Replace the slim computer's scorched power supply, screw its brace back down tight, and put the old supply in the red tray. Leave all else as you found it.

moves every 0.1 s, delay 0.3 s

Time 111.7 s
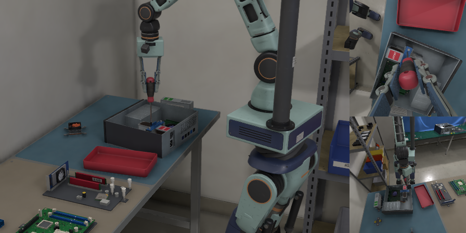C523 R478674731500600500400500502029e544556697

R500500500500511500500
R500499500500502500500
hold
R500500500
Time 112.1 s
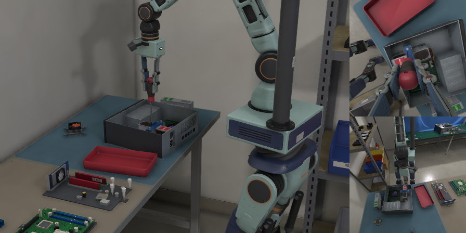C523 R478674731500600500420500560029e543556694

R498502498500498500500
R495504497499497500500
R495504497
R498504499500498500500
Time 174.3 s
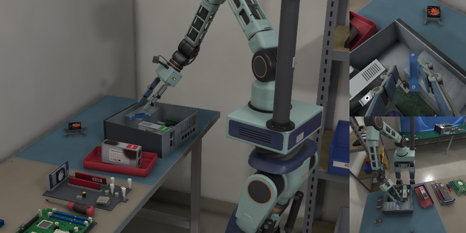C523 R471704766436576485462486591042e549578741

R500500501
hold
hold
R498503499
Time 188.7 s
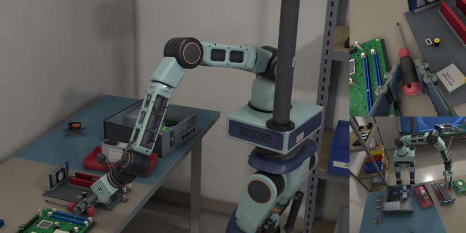C523 R427733619438571534548500588030e506615637

R500458502492506489500
R499451502488509486500
R499449502486513484500
R499452503485516483500
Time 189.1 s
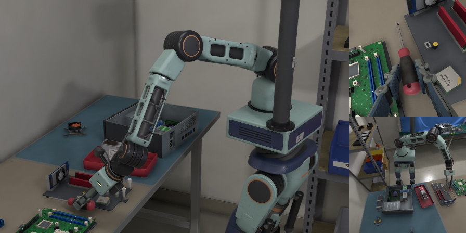C523 R427727619442575533550501587030e505609641

R500454502484518482500
R500459503482519483500
R500466503481519484500
R501475504479519486500
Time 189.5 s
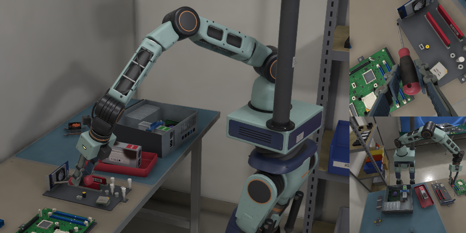C523 R427706620466591524565504576030e504598657

R501482504477519488500
R501486505477518489500
R502489505477517488500e494510543
R502494504477516488500
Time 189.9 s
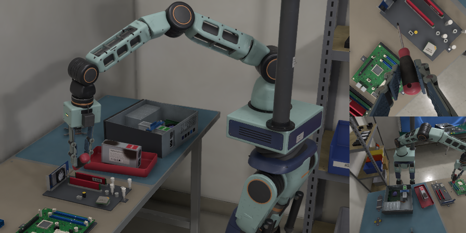C523 R428691622493600502585505553030e500598670

R502500504476515490500
R503507504475514492500
R503512505475512495500
R503516504477510496500
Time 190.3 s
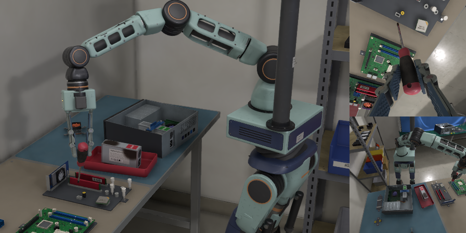C523 R429687623505595469596504528030e498601688

R502518503479508497500
R502520502484506498500
R501519502489504498500
R501514501494501499500
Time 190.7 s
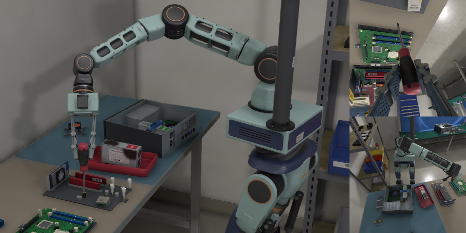C523 R430691625504577436600502509030e499610710

R500511500
hold
R500502500500500500500
R501500500
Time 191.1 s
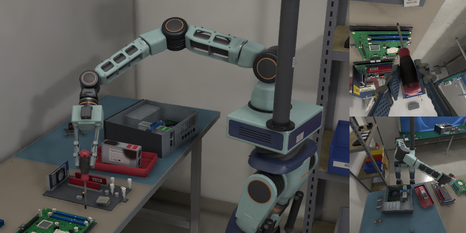C523 R431699626502564423600500503030e500623720

hold
R500500500
R500502500
R500505500
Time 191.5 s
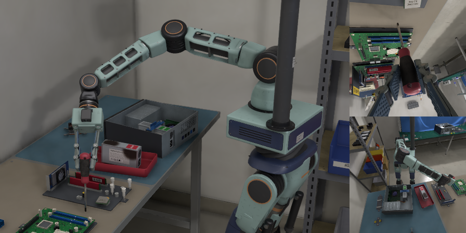C523 R430700625502563423600500503030e500624720

R500506500
R500506500
R500505500
R500505500
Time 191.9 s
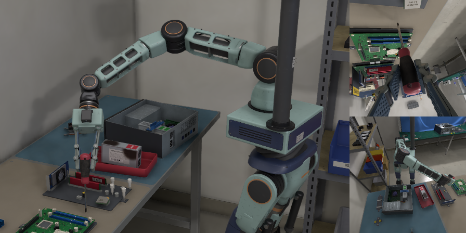C523 R431701625502563423600500503030e500624720

R500500500
hold
hold
hold
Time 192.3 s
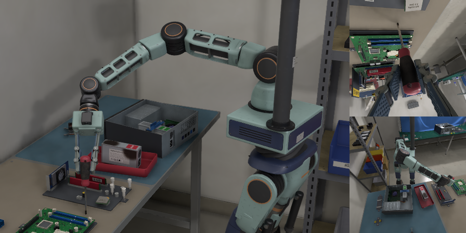C523 R430703626502563422600500503030e499626720

hold
hold
R500501501500500500505
R500502500501500500500
R500502499504500500500
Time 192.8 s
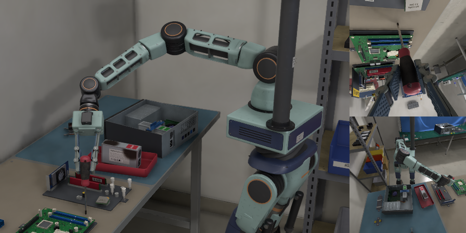C523 R430703625502563423600500503030e499625720

R500501498508500500500
R500501497513500500500
R500501496516500500500
R500501495518501501500
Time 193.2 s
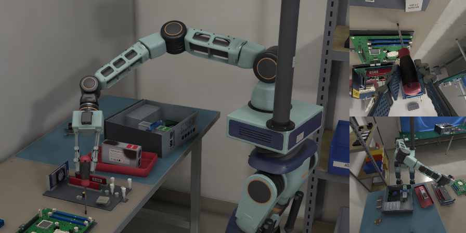C523 R430703625502565424600500503030e499625719

R500501495518501501500
R500502495518500501500
R500502495518500501500
R500502494518500501500
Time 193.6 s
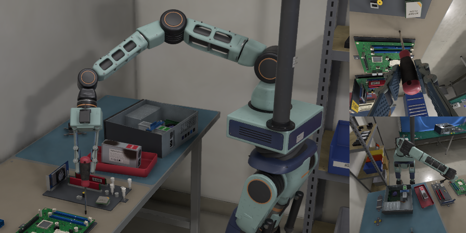C523 R431702623502581441600499502030e498613708

R501503495518500500500
R502503495519500500500
R502504495518500500500
R502504494518500499500
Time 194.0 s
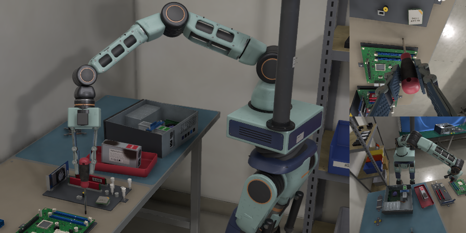C523 R430701621500593462600500502030e498603693

R502505495518500499500
R502505495516500500500
R502506497512500500500
hold
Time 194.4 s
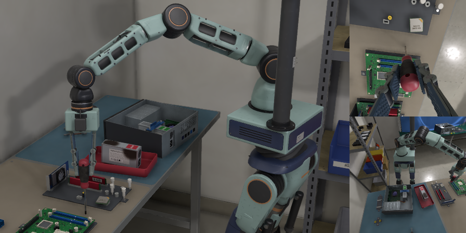C523 R430700618500599486600500502030e498601676

R501506501504500499500
hold
hold
hold
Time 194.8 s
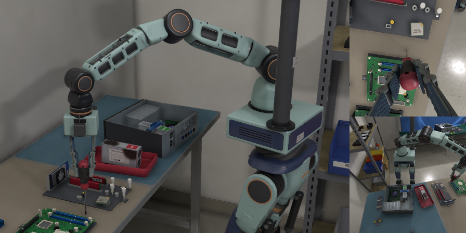C523 R430700617499600498600501502029e499602665

R502506503
hold
R501506504
hold
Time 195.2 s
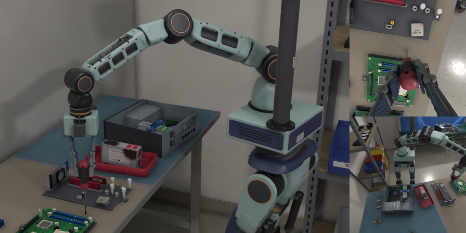C523 R430700617499600499600501502029e499602664

R501504503501500499490
R502497502
R501486501502499499500
R500467498501498499500
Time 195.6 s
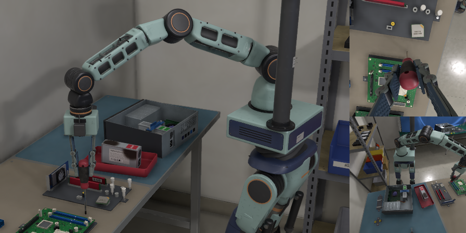C523 R430700617499600499600501502029e499602665

R501453498500497500500
R503449504500496500500
R505452511500496500500
R511463523500496499500
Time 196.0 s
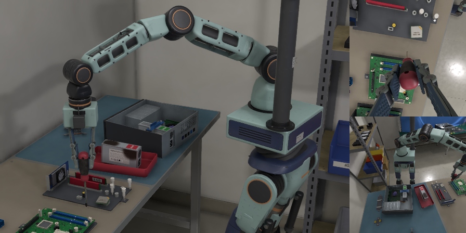C523 R431691618500600500600500504029e501600665

R515472535500496499500
R520480545500496500500
R522484550500496500500
R524489553500496499500
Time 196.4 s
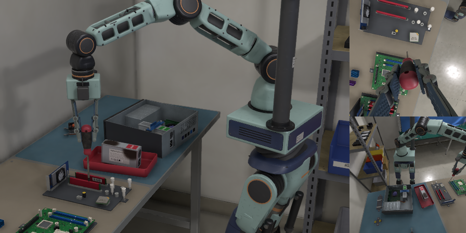C523 R434672625500600500599500510029e506588669

R524493553500496499500
R523497552500496499500
R523500553501496499500
R523501552501496499500
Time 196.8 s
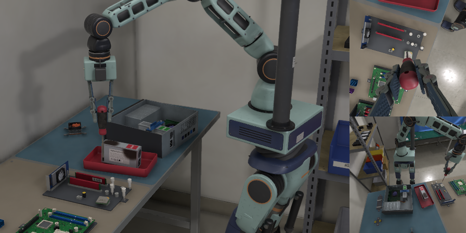C523 R444666646499600500599501516029e517574684

R523501553500496499500
R524500554500496500500
R524500554501496500500
R524500553501496500500
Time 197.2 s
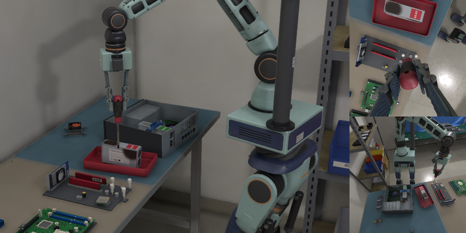C523 R454666669500600500597500522029e529565696

R523501553501496499500
R524501555500496499500
R523501555500497500500
R523500554501497500500
